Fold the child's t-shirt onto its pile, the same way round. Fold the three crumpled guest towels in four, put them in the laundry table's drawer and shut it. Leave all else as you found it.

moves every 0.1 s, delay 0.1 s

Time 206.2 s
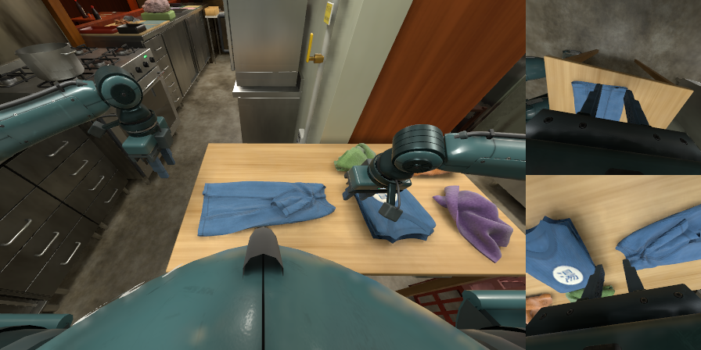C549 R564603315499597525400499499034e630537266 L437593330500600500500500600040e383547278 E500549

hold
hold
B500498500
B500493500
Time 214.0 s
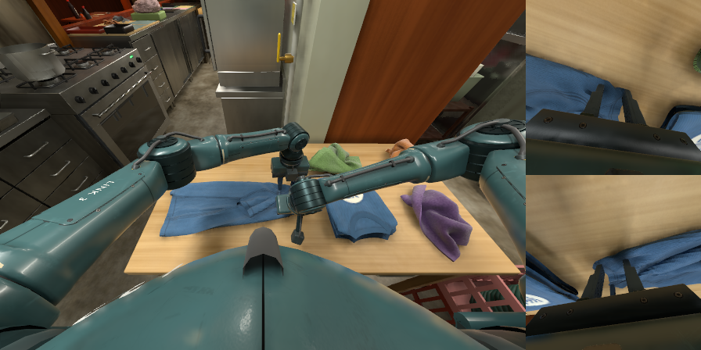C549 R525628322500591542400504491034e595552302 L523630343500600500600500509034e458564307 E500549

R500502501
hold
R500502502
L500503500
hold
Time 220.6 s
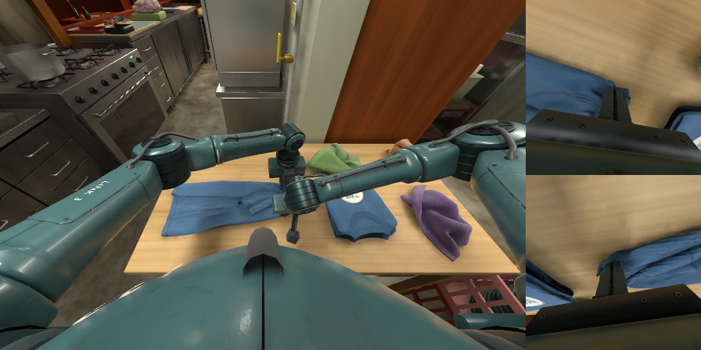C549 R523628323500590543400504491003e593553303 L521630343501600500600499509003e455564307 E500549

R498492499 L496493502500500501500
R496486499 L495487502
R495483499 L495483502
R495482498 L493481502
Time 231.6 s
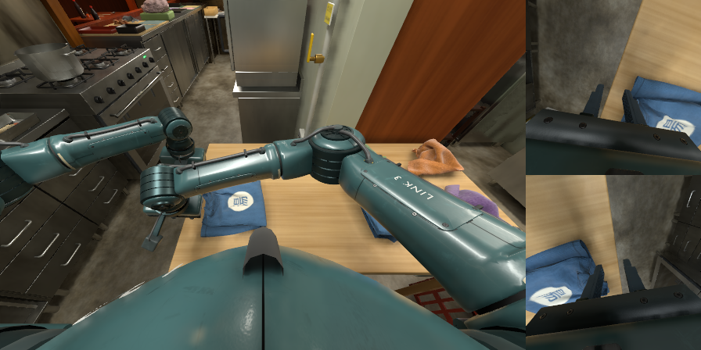C549 R447614307476594526403478492035e534555305 L443615339486599500599514510035e395556290 E500549

R503494500
L500498501
R500500500
hold
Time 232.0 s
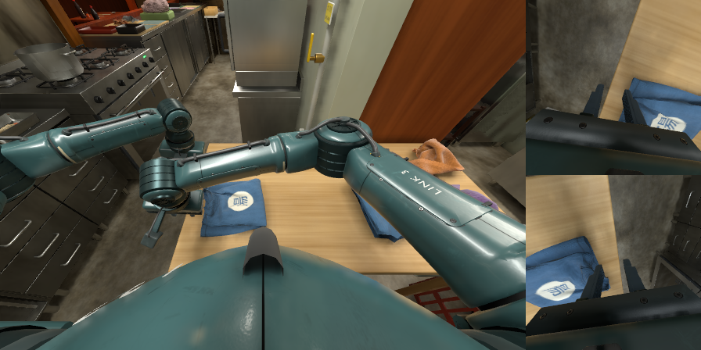C549 R448612308476594526403478492035e535553306 L443613341486599500599514510035e395555290 E500549

R500500500500499500504 L500500500500500500505
R502500500499499498500 L504500499500500499500
R505500500499500497504 L508500497499500498509
R507500500500500496500 L510501496498500497500
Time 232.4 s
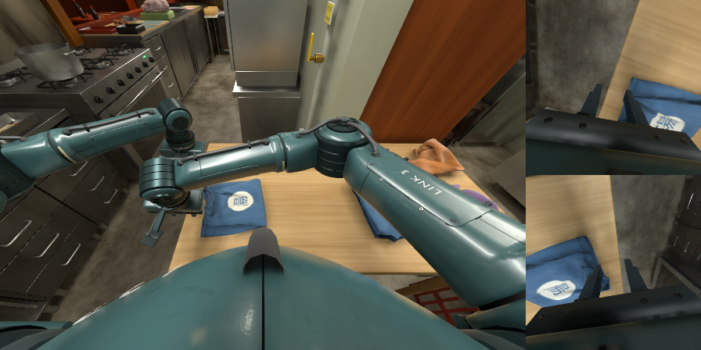C549 R449612307478594525402480491043e535553306 L445613340488599499599512510044e395555291 E500549

R508501500500500496505 L511501496499500497505
R508502500499500495500 L512501496499500497500
R510502501499500494506 L513502495498500497507e504500503
R510502500499500494500 L514503495498500497500e504500503
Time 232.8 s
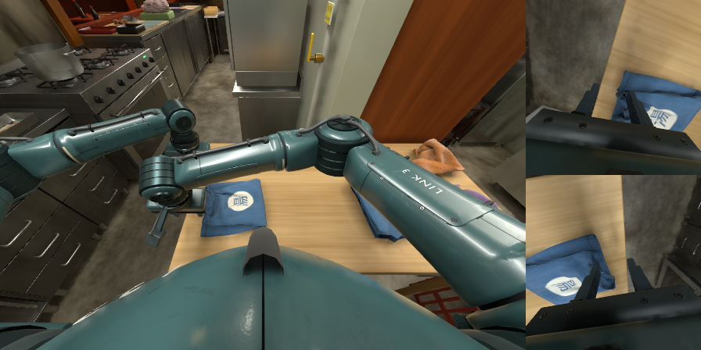C549 R453612308486596524401488491054e535552306 L450614338492600497599508510056e397556292 E500549

R510503500499499494505 L514502495498500497506e504501503
R511504500499499494500 L513503495498500496500
R511505500499500494506 L513503496498500496504
R511505500499500494500 L512504497498500497500
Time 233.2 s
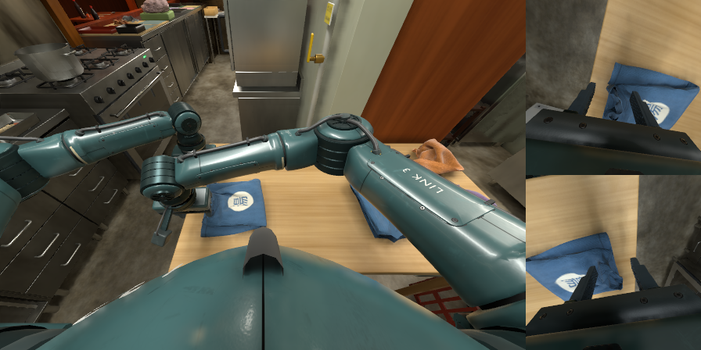C549 R458614308494597523400496491065e535552306 L456615336498600494600503509066e399557293 E500549

R510505500499500494500 L511505497499500497500
R510506501500500496500 L510507497
R509508500 L510509497
R509510501 L509510498
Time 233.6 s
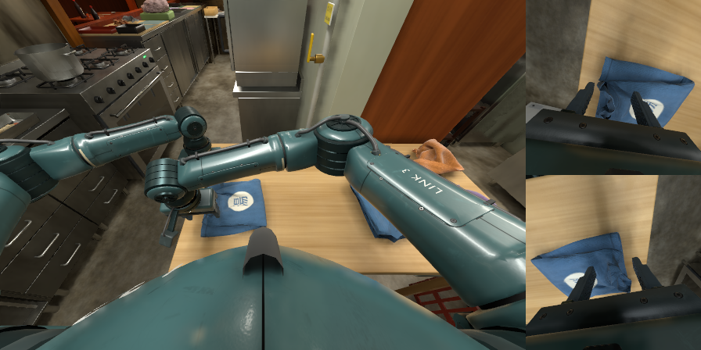C549 R462617308500597522400502491065e536553306 L461618335500600493600500509066e401559294 E500549

R509511501 L508511499
R508512501 L506511499
R507512501 L506511499
R506510500 L505510499
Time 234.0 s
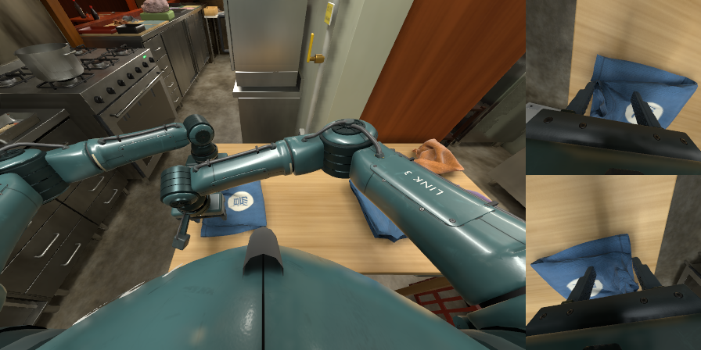C549 R466622308500597522400502491065e539555307 L464623335500600493600500509066e403562295 E500549

R505508500 L503508499
R503505501 L502505500
hold
hold
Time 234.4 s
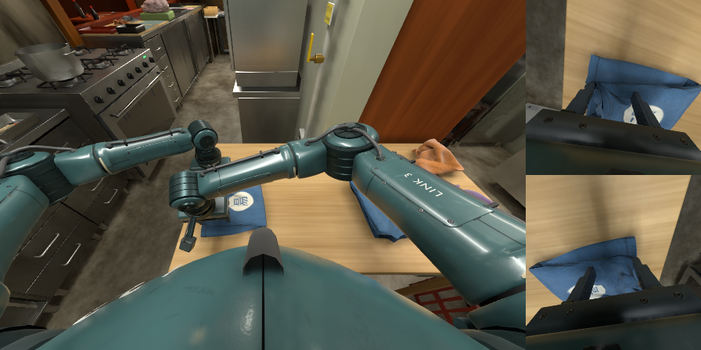C549 R467625309500597522400502491065e540556307 L465625334500600493600500509066e404563295 E500549

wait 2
R499502500 L500502499
R499504501 L500504499
R500504501 L500506500
R501504501 L500506500
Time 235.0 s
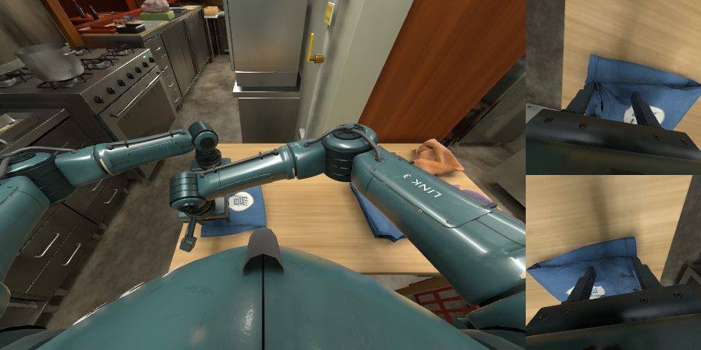C549 R467626309500597522400502490065e540557307 L465627334500600493600500509066e404564295 E500549

R500504501 L500505500
R500504500 L500504500
R500504500 L500504499
R500503501 L500504499
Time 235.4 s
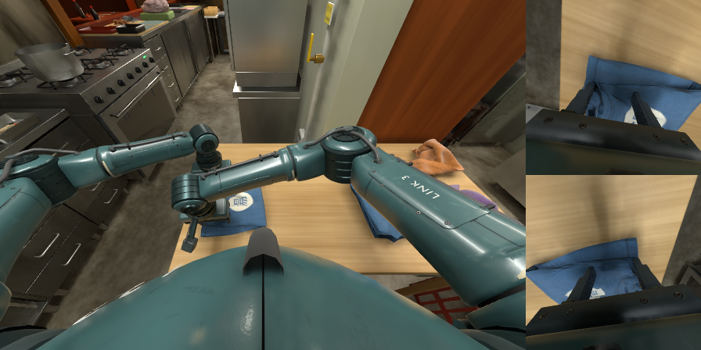C549 R467628309500597522400502490065e540558306 L465628334500600493600500509066e404564295 E500549

R500503501
R500503501 L500503500
R500503501 L500504500
L500504499
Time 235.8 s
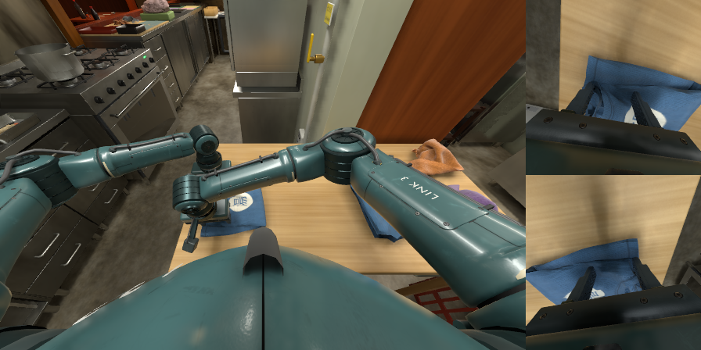C549 R467628309500597522400502491065e540559306 L465629334500600494600500510066e404565295 E500549

R500503501 L500504499
L500505499
R500503501
hold
R500504501
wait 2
R500504502500500500496 L500504499499500500496
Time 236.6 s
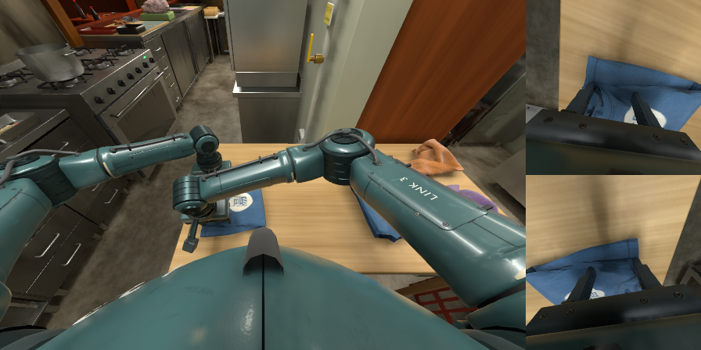C549 R467629310500597522400502491065e540559306 L465629335500600494600500510066e404565295 E500549

hold
R501503501500500500495 L501505499499500500491
R502503501
R502504501499500500496 L500504499500500500496
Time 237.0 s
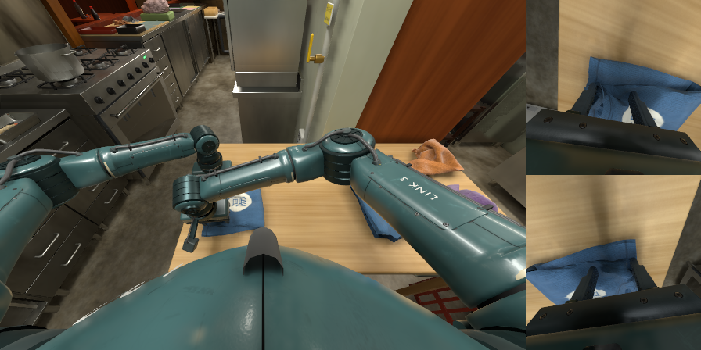C549 R467629310500597523400502491057e540559306 L465629334501600493600500510057e404565295 E500549

R502504501 L501505499
R502504501500500500495 L501505500499500501494
hold
R501504501500500500495 L500505499499500500495
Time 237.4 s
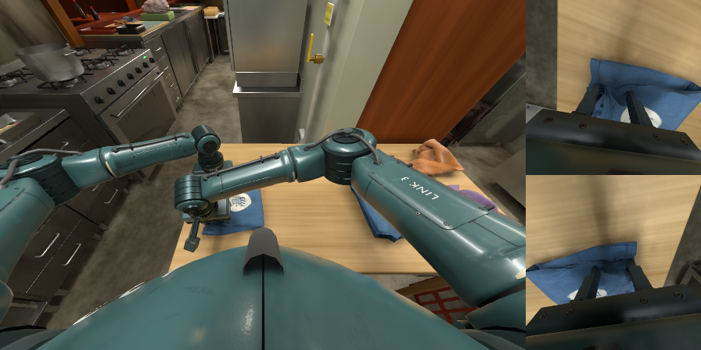C549 R468629310500597523400502490049e540559307 L466629334500600493600501510048e405565295 E500549

R502504501
R502504500499500500497 L500505499500500500500
hold
R500505500500500500497 L500504499500500500495
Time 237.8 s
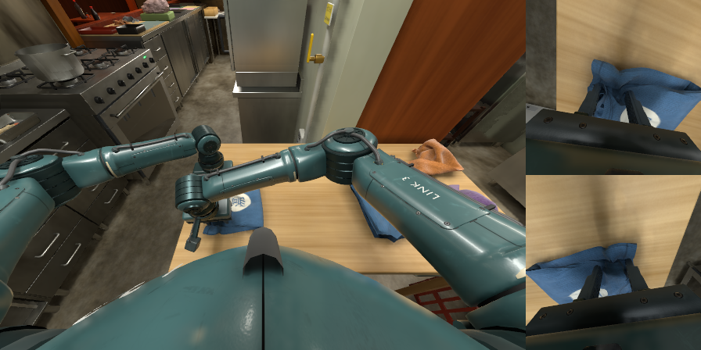C549 R468629310500597522400502491042e541559307 L466629334500600493600500510044e405565295 E500549

R501505501 L501505499
R501504500500500500495 L501505500499500500495
R502504500
R501505500499500500495 L500505499500500500495
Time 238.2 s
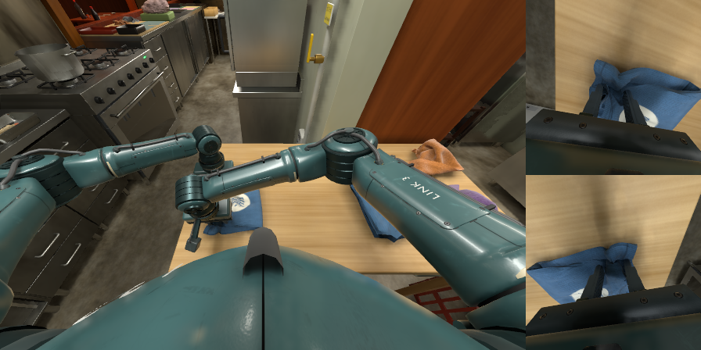C549 R469629310500597523400503491035e541559307 L466629334500600493600500510035e405565295 E500549

R501504500 L501505499
R501504500499500501495 L501505499499500500494
R502505501 L501505499
R502505500500500500494 L501505499500500500494
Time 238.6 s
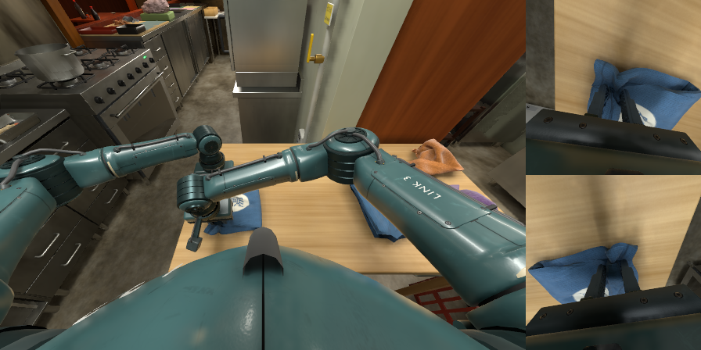C549 R469629310500597522400502491026e542559307 L467629334500600493600500510026e405565296 E500549

L501505499
R501504500499500500494 L501505499499500500495
L502505499
R502505501500500500492 L502505499499500500492
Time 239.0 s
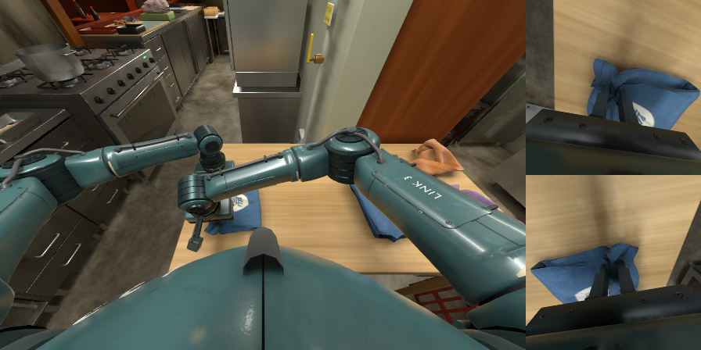C549 R469628310500597522400502491017e542559307 L467628334500600493600501510018e406565296 E500549

R502504500500500500500 L502505499
R502504500499500500495 L502505500500500499494
hold
L500506500500500500496
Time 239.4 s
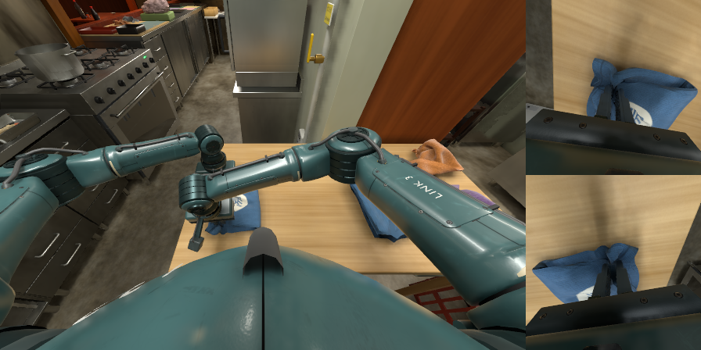C549 R470628310500597522400502491011e543559307 L468628334500600493600501509009e406565296 E500549

R501505501 L500505500
R501505501500500500495
hold
L501505500500500499497
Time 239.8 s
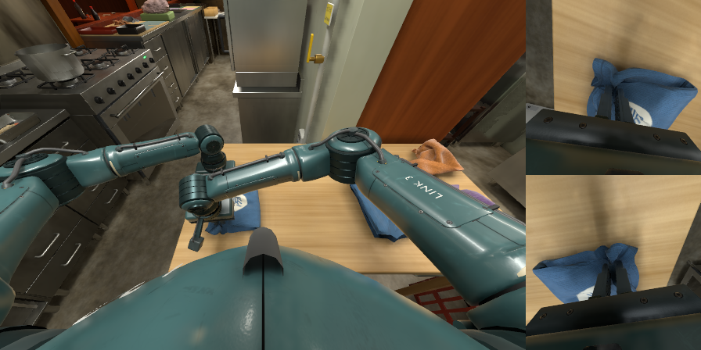C549 R470628310500597523400502491010e543559307 L468628334500600493600501509008e406565296 E500549

hold
L500505500499500499497
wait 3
R501504500
R502501500 L501502500
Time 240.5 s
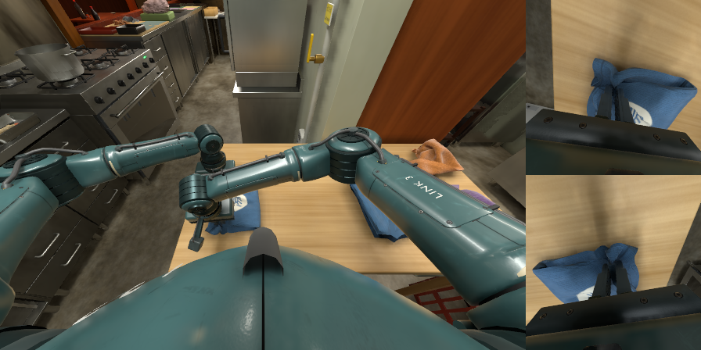C549 R470628310500597523400502491010e543559307 L467628334500600493600500509008e406565296 E500549

R502497501 L502498500
R502493501 L502494500501499500500
R503490500 L502490500
R503488500 L503488500
